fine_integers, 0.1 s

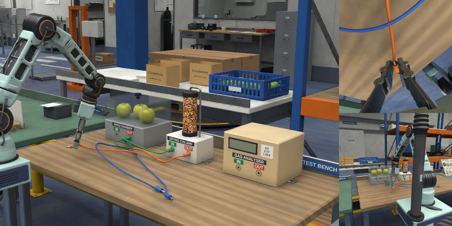R 418 64 77, -25 19 -95, -62 -79 0, 14. Base. Camera -739 -1525 651, 72 66 -22, 67 -74 0
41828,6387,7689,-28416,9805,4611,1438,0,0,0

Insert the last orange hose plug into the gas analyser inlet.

41843,6384,7800,-28413,9800,4647,0,2,0,0
